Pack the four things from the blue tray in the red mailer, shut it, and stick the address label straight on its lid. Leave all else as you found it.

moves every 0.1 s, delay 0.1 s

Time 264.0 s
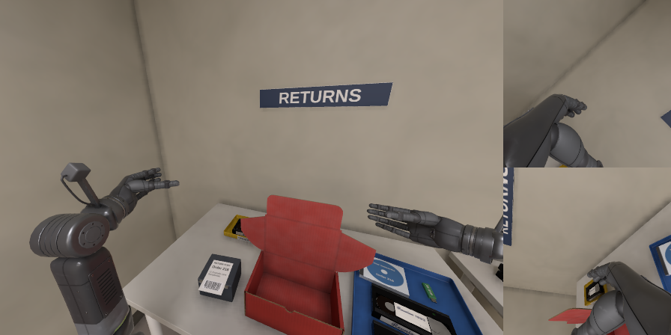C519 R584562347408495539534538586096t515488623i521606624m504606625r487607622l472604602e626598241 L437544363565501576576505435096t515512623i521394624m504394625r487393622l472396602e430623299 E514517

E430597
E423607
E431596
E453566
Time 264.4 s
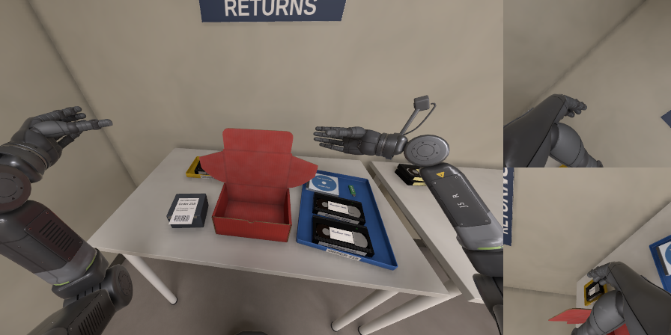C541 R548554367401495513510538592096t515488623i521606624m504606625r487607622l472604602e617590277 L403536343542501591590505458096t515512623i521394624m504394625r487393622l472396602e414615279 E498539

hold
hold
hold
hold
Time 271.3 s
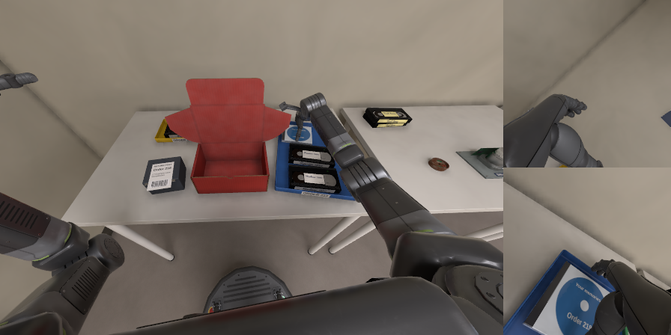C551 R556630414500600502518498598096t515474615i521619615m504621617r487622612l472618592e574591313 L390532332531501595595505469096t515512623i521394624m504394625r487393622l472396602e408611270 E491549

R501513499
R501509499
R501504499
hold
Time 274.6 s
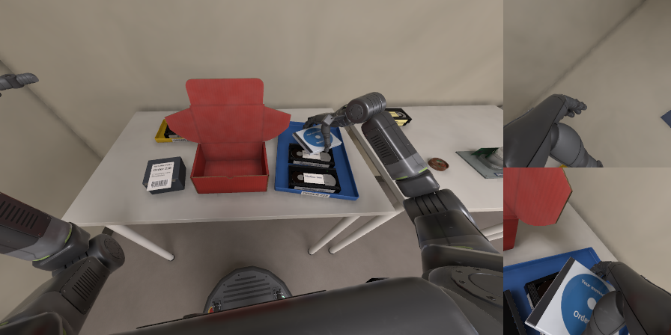C551 R563610373499600502454498589096t515479618i521615619m504615621r487615617l472607600e612592288 L390532332531501595595505469096t515512623i521394624m504394625r487393622l472396602e408612270 E491549

R480482444499479500500
R478483446499479501500
R473485452499479501500t499512504r500496501
R465487461499479501500
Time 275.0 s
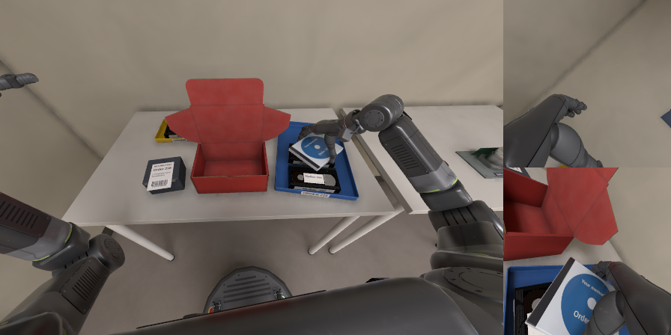C551 R556604354499600502434498575096t515479618i521615619m504615621r487615617l472607600e617589282 L390532332531501595595505469096t515512623i521394624m504394625r487393622l472396602e408611270 E491549

R455491474499479500500
R447494486499479500500
R442497497499480500500
R440498503500481501500
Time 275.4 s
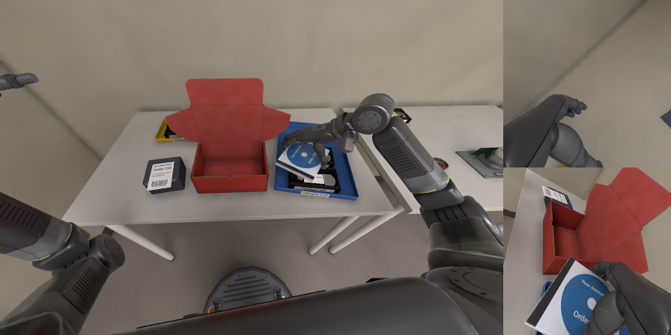C551 R537601343499600501414499550096t515479618i521615619m504615621r487615617l472607600e608592292 L390532332531501595595505469096t515512623i521394624m504394625r487393622l472396602e408611271 E491549

R439499506500482501500
R440499506500482501500
R441499506500482500500
R441499506500482500500
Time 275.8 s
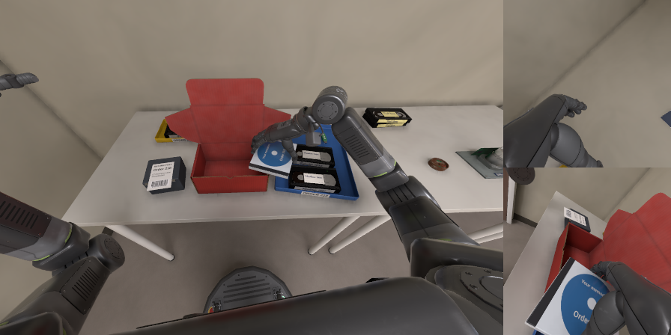C551 R516601345498600500405498530096t515479618i521615619m504615621r487615617l472607600e594594303 L390533332531502595595505469096t515512623i521394624m504394625r487393622l472396602e408611270 E491549

R440499506501483500500
R442499505501483501500
R453499504501486501500
R466499503500490501500
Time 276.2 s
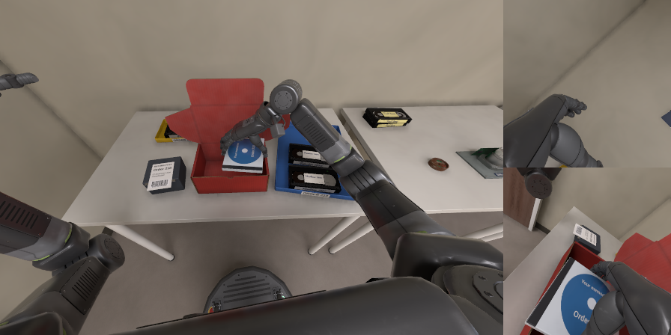C551 R493601348499600499400499506096t515479618i521615619m504615621r487615617l472607600e573591313 L390533332531502595595505469096t515512623i521394624m504394625r487393622l472396602e409611270 E491549

R483499501500495501500
hold
hold
Rt500512503i499494502
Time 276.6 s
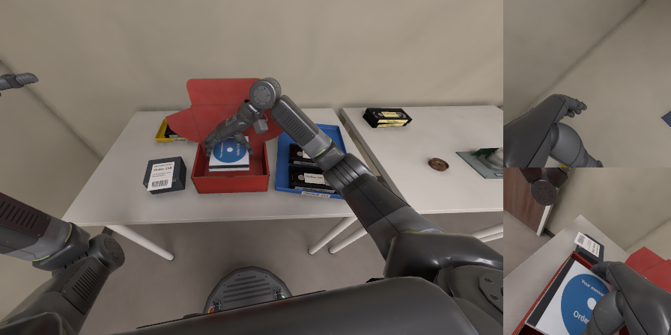C551 R483601348498600499400498496096t515479618i521615619m504615621r487615617l472607600e565590316 L390533332531501595595505469096t515512623i521394624m504394625r487393622l472396602e409611270 E491549

R501499500501500500500
hold
hold
R501508504t497510503i500492503m501493502r501496502
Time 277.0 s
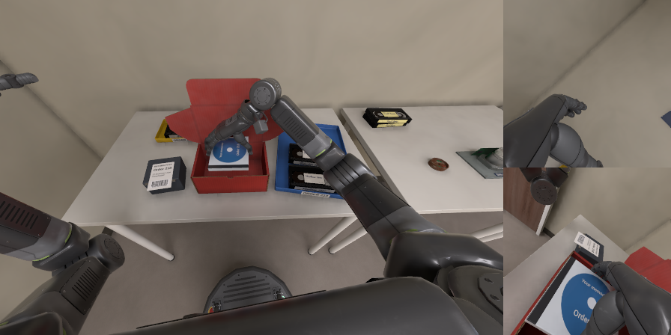C551 R483601349498600500400498496096t517480618i520616618m503615620r487615617l472607600e565590316 L390533332531501595595505469096t515512623i521394624m504394625r487393622l472396602e409611270 E491549

R501518508
R501530507
R501535504t497510503r501494502
R501539501
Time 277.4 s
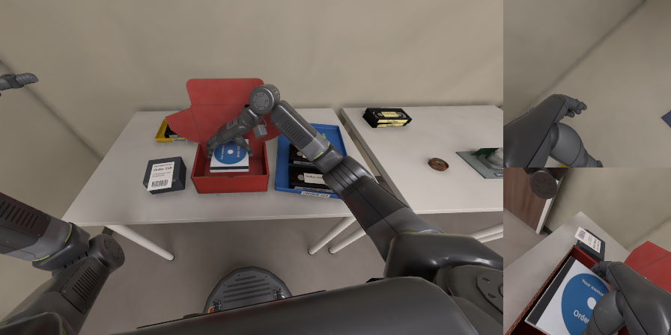C551 R483608351498600500400498496096t516480618i521616618m504615621r487615617l472607600e565592315 L390533332531501595595505469096t515512623i521394624m504394625r487393622l472396602e409611270 E491549

R501539500
R501540499
R501537499
R501528499
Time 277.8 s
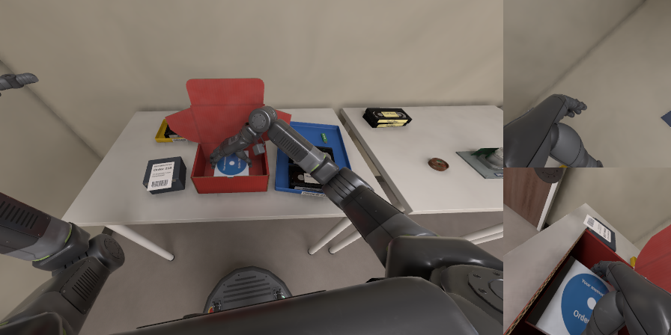C551 R483626352498600499400498496096t516480618i521616618m504615621r488615617l472607600e566600309 L390533332531501595595505469096t515512623i521394624m504394625r487393622l472396602e409611270 E491549

R501519499
R501512499
R501510499t498508503i500495502m500495501r500496502
R501505499t499502501i500498501m500498501r500499501
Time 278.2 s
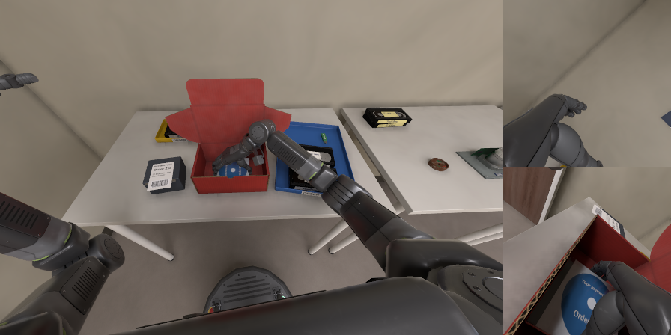C551 R483634352498600500400498496096t516480618i521616618m504615621r488615617l472607600e566602308 L390533332531501595595505469096t515512623i521394624m504394625r487393622l472396602e409611270 E491549

Rt500500499i500501500m500501500r500501500
Rt498499499i500501499m500502499r500501499l500502499
Rt500499499i500502498m500502498r500502498l500503498
Rt499498499i500502498m500502498r500502498l500503498
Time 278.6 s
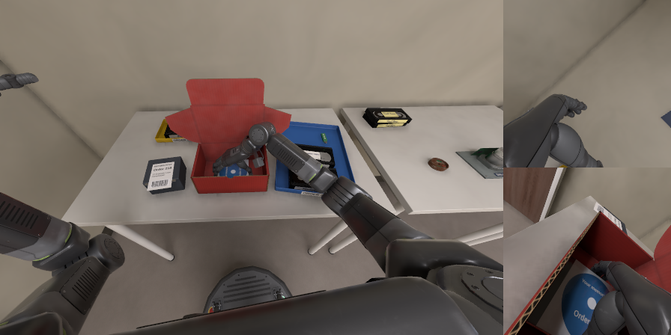C551 R483635352498600500400498496096t516478617i521617618m504617620r487616617l472608600e566603307 L390533332531501595595505469096t515512623i521394624m504394625r487393622l472396602e409611270 E491549

Rt503495497i500505496m500505496r500506495l500505496
Rt499495496i500504497l500508493
Rt500496497i500502499
Rt499499499m500501499
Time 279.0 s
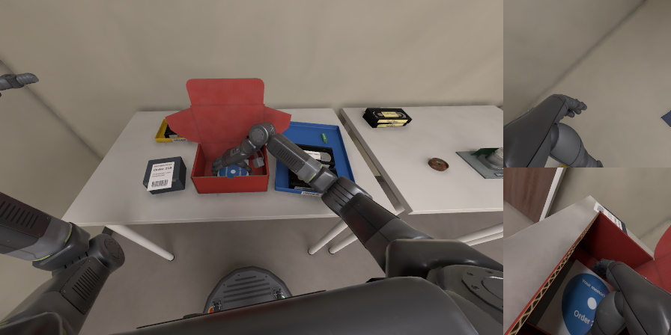C551 R483635352498600500400498496096t516473615i521621614m504621616r487621612l472613596e566603307 L390533332531501595595505469096t515512623i521394624m504394625r487393622l472396602e409611270 E491549

Rl500503497
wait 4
R501500499
hold
hold
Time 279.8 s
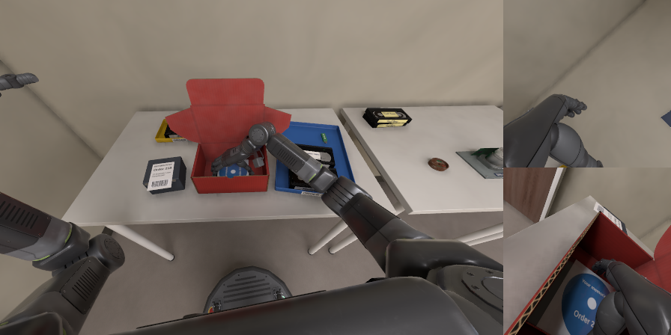C551 R483635352498600500400498496096t514473614i521622614m504622615r487623611l472617592e566603307 L390533332531501595595505469096t515512623i521394624m504394625r487393622l472396602e409611270 E491549

hold
R503485499
R504470500
R505453500
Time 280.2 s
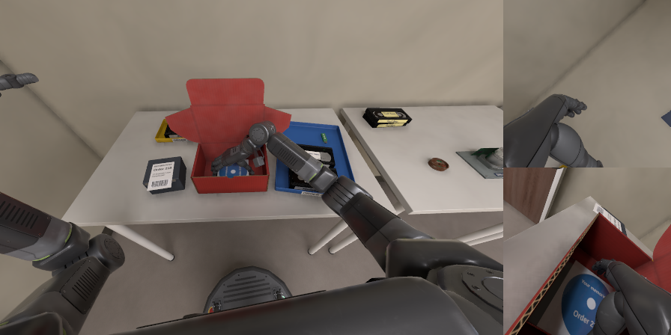C551 R484630352498600500400498496096t514473614i521622614m504622615r487623611l472617592e566601308 L390533332531501595595505469096t515512623i521394624m504394625r487393622l472396602e409611270 E491549

R505447499
R507441499500501500500
R510444499499503501500t501500500i500499500m500499500r500499501l500501500
R519459498499508502500t501501501i500498501m500499501
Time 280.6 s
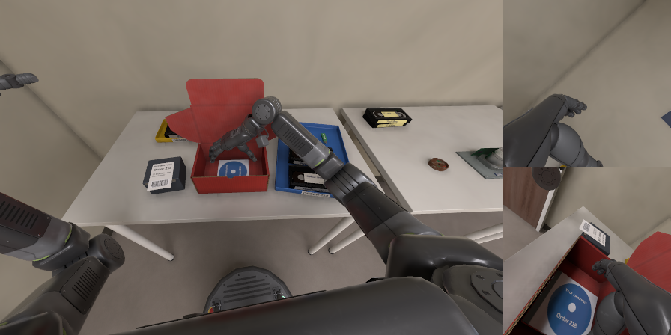C551 R486609352498600500400498498096t515473614i521621614m504622615r487622611l472617592e567593314 L390533332531501595595505469096t515512623i521394624m504394625r487393622l472396602e409611270 E491549

R528477497499515504500i500499501m500499501
R536491496499519505500
R537496496498520505500
R536498496498520504500
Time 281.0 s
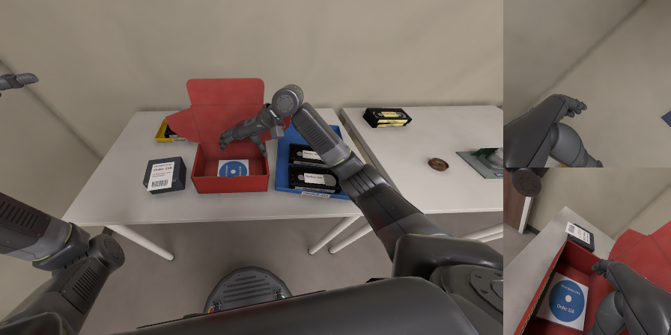C551 R496603351493600500402493517096t515473615i521620615m504621616r487622612l472617592e576594311 L390533332531501595595505469096t515512623i521394624m504394625r487393622l472396602e409611270 E491549

R535497496498520505500
R535497496499520505500
R535497496499520505500
R535497495499520504500
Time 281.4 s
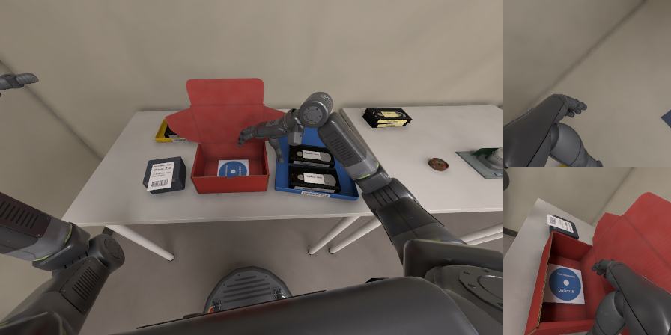C551 R510602350486599501411487544096t515473615i521620615m504621616r487622612l472617592e590598302 L390533332531501595595505469096t515512623i521394624m504394625r487393622l472396602e408611270 E491549

R536497495499520504500
R535497495499520505500
R535498496499520505500
R534498497499520504500
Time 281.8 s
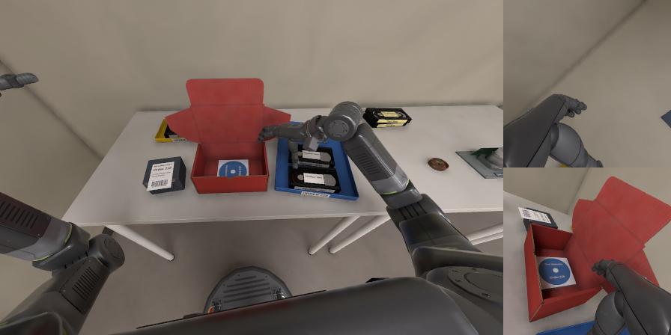C551 R523601348480598504428482567096t515473615i521620615m504621616r487622612l472617592e602599292 L390532332531501595595505469096t515512623i521394624m504394625r487393622l472396602e408611270 E491549

R534499499499520503500e521501474
R533500503500520503500
R532503506501520502500
R530504510503521501500
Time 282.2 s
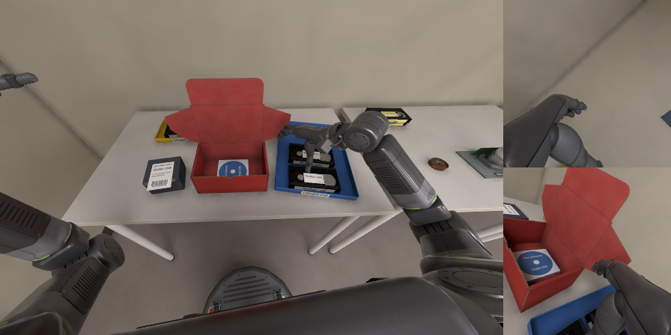C551 R537601349477597510450479584096t515473615i521620615m504621616r487622612l472617592e611599281 L390532332531501595595505469096t515512623i521394624m504394625r487393622l472396602e408611270 E491549

R529506513504521500500
R527508517505520499500
R526510521505520498500
R524511523506520496500
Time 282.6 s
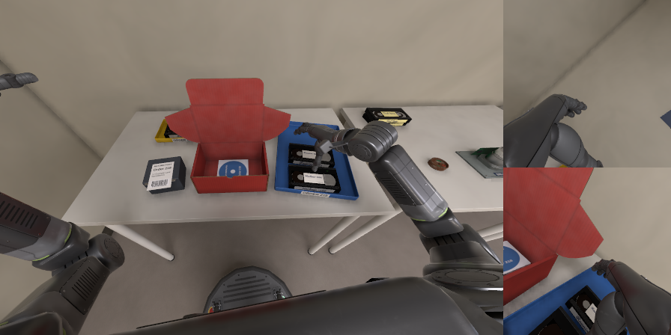C551 R550604356482596523479473594096t515473615i521620615m504621616r487622612l472617592e614601273 L390532332531501595595505469096t515512623i521394624m504394625r487393622l472396602e408611271 E491549

R523512525507519496500
R522512525507519496500
R522512525506519496500
R520510523506518496500
